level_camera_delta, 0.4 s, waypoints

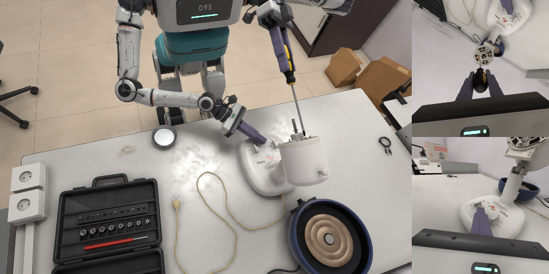R 274 787 424, 85 33 -42, -44 -1 -90, 0. L 260 466 482, 26 40 -88, 68 57 46, 33. Camera 845, 6 88 48, 100 -7 0

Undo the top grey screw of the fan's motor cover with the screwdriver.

R497520499503501505500 L501501499526542412467
